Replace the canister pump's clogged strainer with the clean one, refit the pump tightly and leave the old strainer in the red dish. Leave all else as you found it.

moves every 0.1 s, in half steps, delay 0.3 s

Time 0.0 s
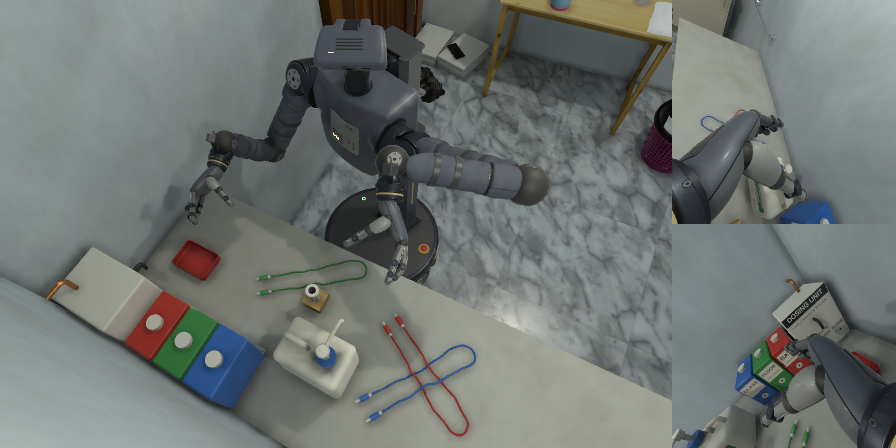C560 R377766418535525410407505465096t515488623i521606624m504606625r487607622l472604602e403819513 L491720353430533437428470563096t515512623i521394624m504394625r487393622l472396602e581720395

hold
R500494500 L500494500
R500480500e499482498 L500480500e500480500
R500464500e500464500 L500464500e500464500
R501454502e500456500 L501456502e500456500
R501458502e500458500 L501458502e500458500
R500468500e504464505 L500466500e500464497
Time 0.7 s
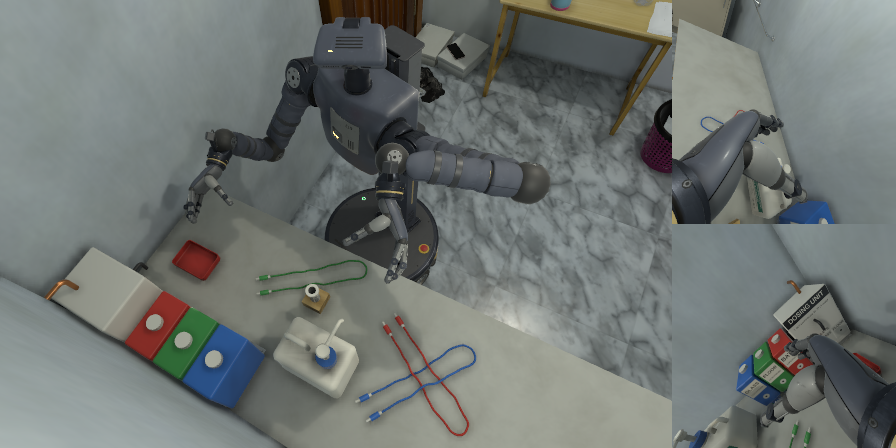C560 R377763418535525410407505465096t515488623i521606624m504606625r487607622l472604602e403818513 L491717353430533437429470563096t515512623i521394624m504394625r487393622l472396602e581718395

R499484498e504480505 L500482500e500480497
hold
hold
hold
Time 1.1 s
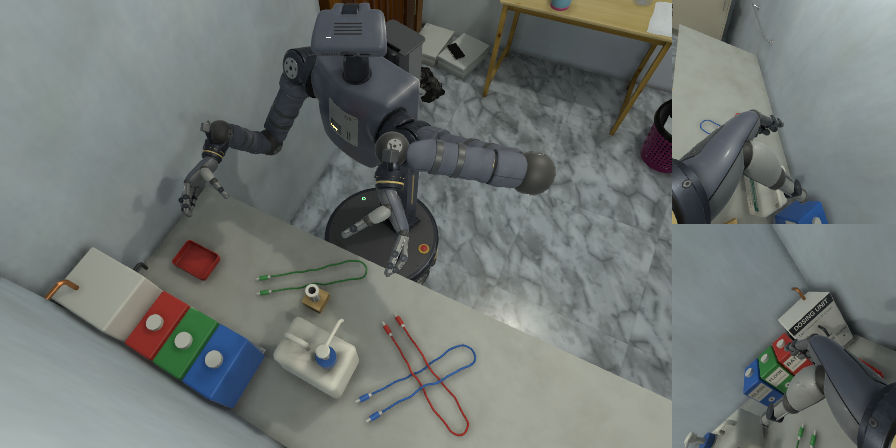C560 R377755418535525410407505465096t515488623i521606624m504606625r487607622l472604602e403808513 L491709353430533437428470563096t515512623i521394624m504394625r487393622l472396602e581709395

hold
hold
B499500503
B498500509
B497500517
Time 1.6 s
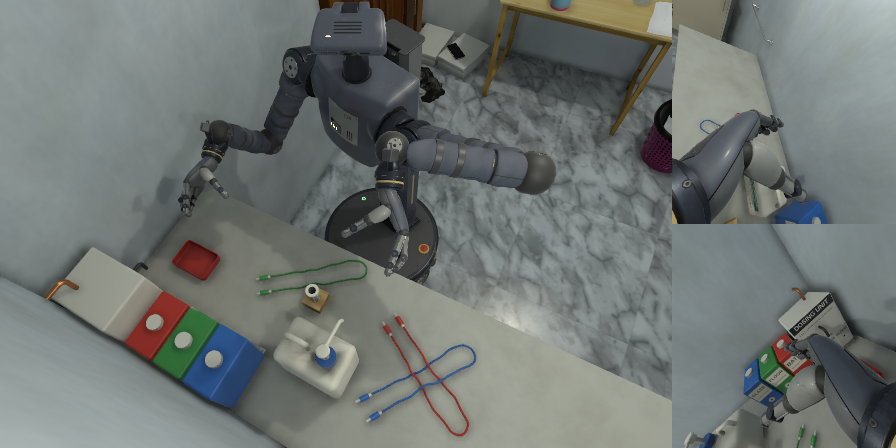C560 R377755418535525410407505465096t515488623i521606624m504606625r487607622l472604602e403808513 L491709353430533437428470563096t515512623i521394624m504394625r487393622l472396602e581709395

B496500525
B494500532
B492500538
R503498500 B491500545
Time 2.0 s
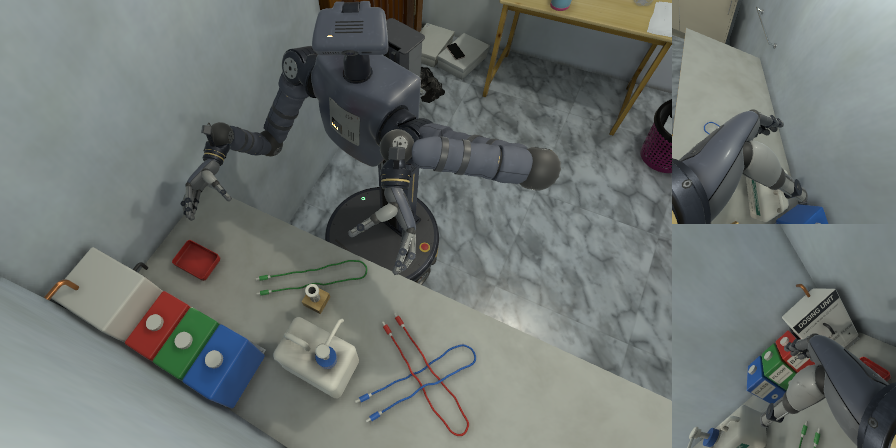C560 R381755415539525411408505462096t515488623i521606624m504606625r487607622l472604602e403808511 L496709354432533434426471561096t515512623i521394624m504394625r487393622l472396602e584709398

B490500551
L503500500 B489499557
L503500500 B487499562
B486499566
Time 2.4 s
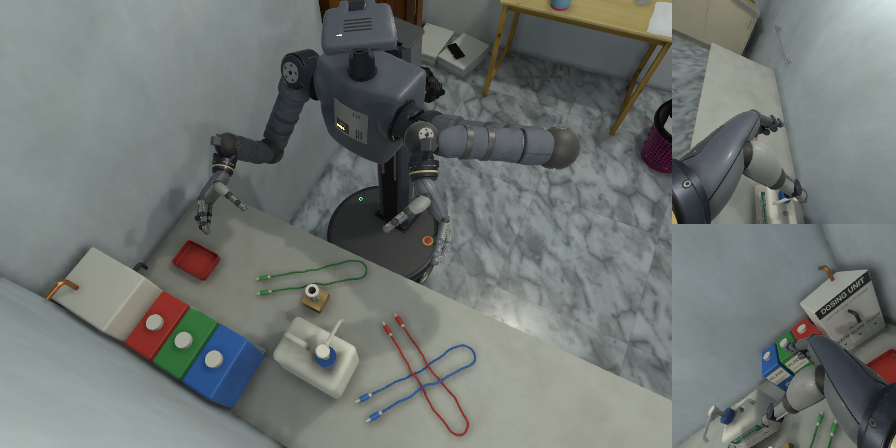C560 R394755403549525417413505450096t515488623i521606624m504606625r487607622l472604602e405808503 L517709357441533426419470551096t515512623i521394624m504394625r487393622l472396602e597709410

R501500502 B486499570
B486499574
R500500500 B485499578
L501500502 B484499580
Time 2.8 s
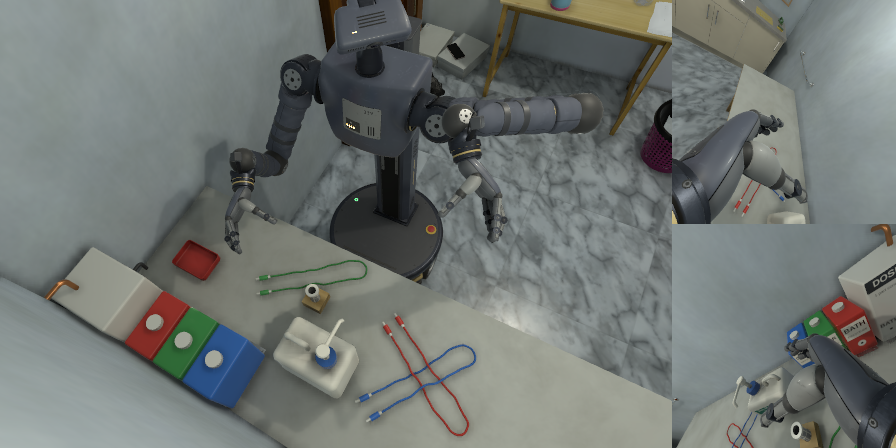C560 R419755390564525428425505435096t515488623i521606624m504606625r487607622l472604602e409808490 L548709368456533416411470535096t515512623i521394624m504394625r487393622l472396602e615709435

R501498502 B483499582
B483499582
B483499583
B484499583
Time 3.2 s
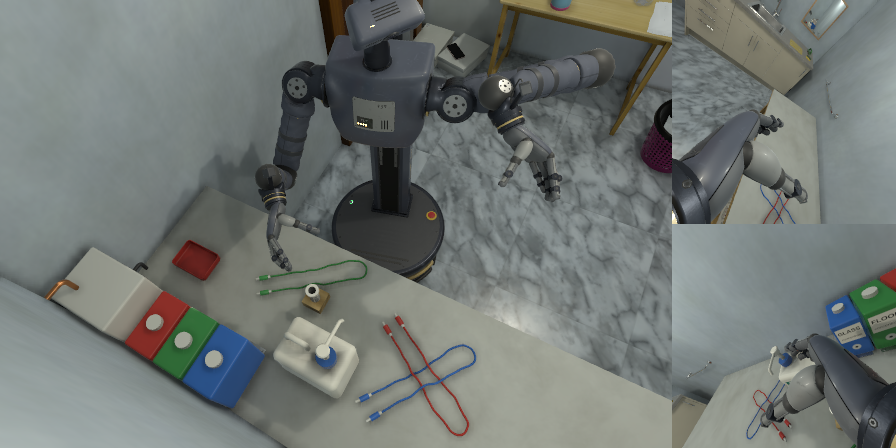C560 R451755379580525445442505419096t515488623i521606624m504606625r487607622l472604602e418808474 L582709389477533408405470513096t515512623i521394624m504394625r487393622l472396602e631710469

B484499582
B484499580
B484499578
B485499575
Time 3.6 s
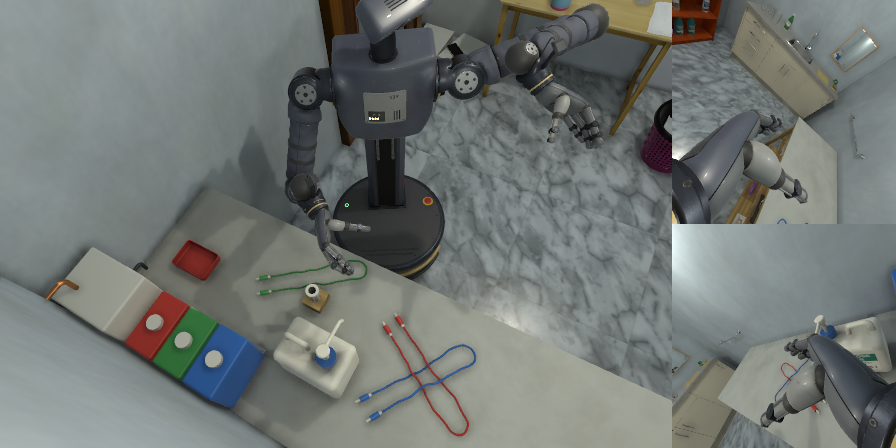C560 R492755378592525470467505406096t515488623i521606624m504606625r487607622l472604602e435808458 L614709424504533406406470486096t515512623i521394624m504394625r487393622l472396602e639710520

B486499571
B487499567
L497500497 B488499562
B489499556
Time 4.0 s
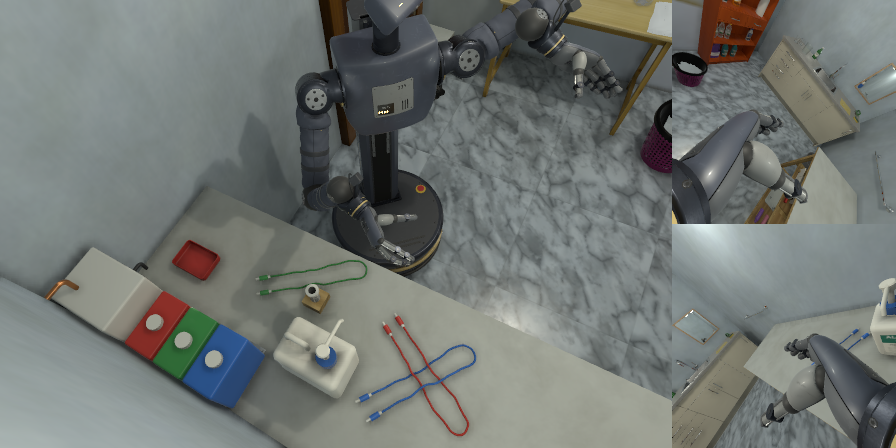C560 R520755384596525489487505401096t515488623i521606624m504606625r487607622l472604602e446808452 L631709454523533408410470467096t515512623i521394624m504394625r487393622l472396602e637710548

R497500500 B490499550
B491499544
B492499537
L500500497 B493499530
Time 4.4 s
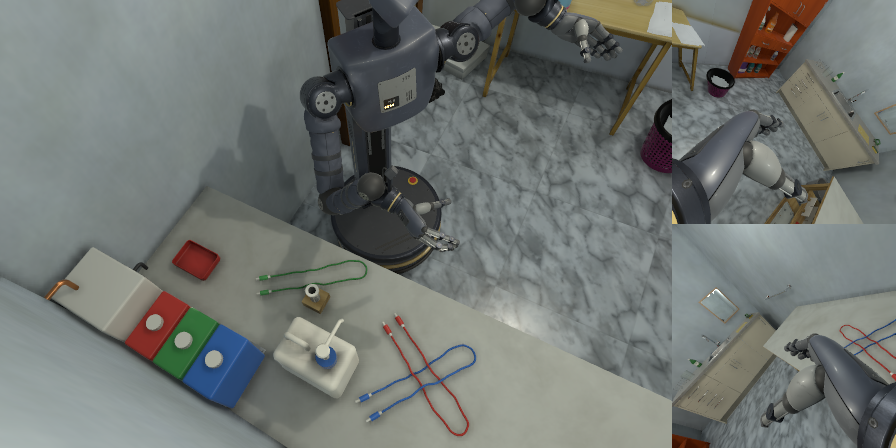C560 R544755394596525507506505400096t515488623i521606624m504606625r487607622l472604602e460808447 L640709483540533414418470451096t515512623i521394624m504394625r487393622l472396602e628709578

B495499523
R497500497 B497499516
L499498496 B499499509
B501499503
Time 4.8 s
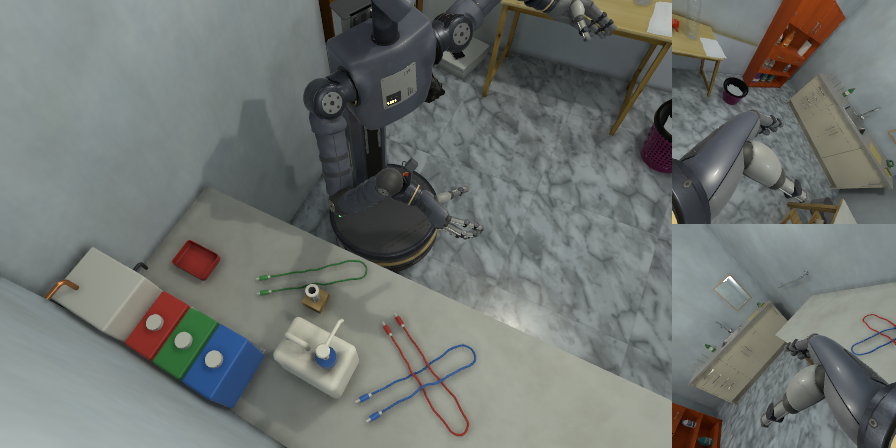C560 R557755402595525517517505402096t515488623i521606624m504606625r487607622l472604602e468808445 L643709501549533419424470442096t515512623i521394624m504394625r487393622l472396602e620709596

B508499500
B517499500
B527500502
B536500504
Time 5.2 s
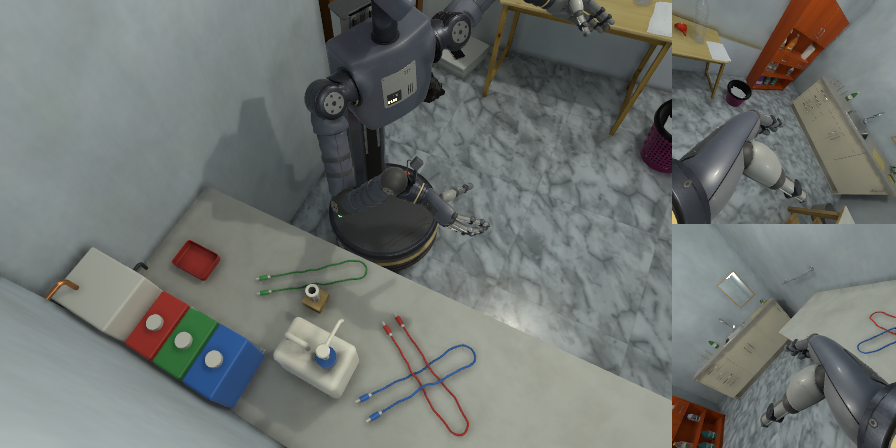C560 R560755403595525519519505402096t515488623i521606624m504606625r487607622l472604602e471808445 L643709504550533420425470440096t515512623i521394624m504394625r487393622l472396602e617708600

B544500504
B551500503
B557500503
R500502497 B561500502
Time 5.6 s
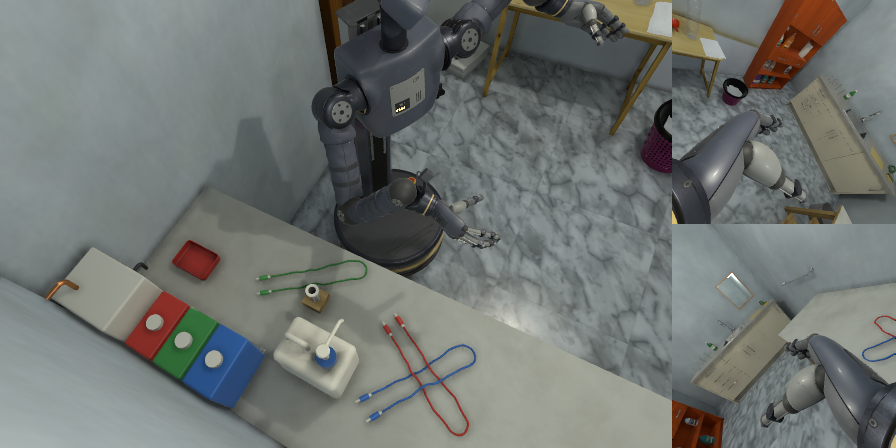C560 R566754392595525519518505402096t515488623i521606624m504606625r487607622l472604602e476808436 L650709492550533420425470441096t515512623i521394624m504394625r487393622l472396602e624708590

B565500502
B567500502
B568500502
B568500502
